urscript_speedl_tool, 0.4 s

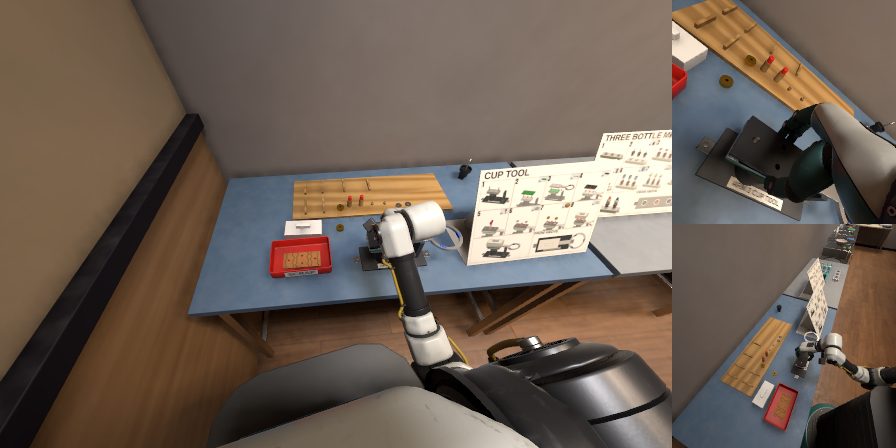R 153 551 409, 1 100 1, -7 -1 100, 51, tips 15 13 125, 23 79 126, 6 79 126, -10 43 56, -22 42 51. Base. Head -15 50. Camera 663, 0 77 64, 100 0 0

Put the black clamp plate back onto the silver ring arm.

speedl(in_tool([-0.007, -0.001, 0.001, 0.00, 0.00, 0.00]), a=5)
rq_move(159)
set_thumb([-0.004, 0.000, 0.000])
set_index([0.000, 0.000, 0.000])
set_middle([0.000, 0.000, 0.000])
set_ring([0.000, 0.000, 0.000])
set_little([0.000, 0.000, 0.000])
set_base([0.000, 0.000, 0.000])
set_head([0.00, 0.00])
